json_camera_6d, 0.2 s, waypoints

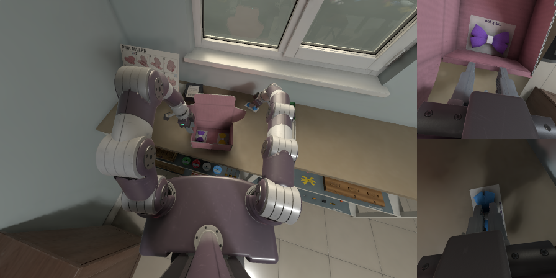R 304 -239 972, -22 10 97, 68 -70 23, 11. L -99 -61 794, 21 49 85, -8 87 -48, 36. Base. Camera 756, 0 -49 -87
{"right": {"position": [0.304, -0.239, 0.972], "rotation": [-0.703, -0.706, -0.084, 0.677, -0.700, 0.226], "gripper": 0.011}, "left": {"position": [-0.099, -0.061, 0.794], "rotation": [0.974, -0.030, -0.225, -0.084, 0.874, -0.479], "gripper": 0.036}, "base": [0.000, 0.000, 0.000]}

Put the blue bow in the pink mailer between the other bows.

{"right": {"position": [0.306, -0.246, 0.949], "rotation": [-0.706, -0.704, -0.081, 0.674, -0.702, 0.230], "gripper": 0.000}, "left": {"position": [-0.098, -0.061, 0.794], "rotation": [0.974, -0.030, -0.224, -0.084, 0.873, -0.480], "gripper": 0.036}, "base": [0.000, 0.000, 0.000]}
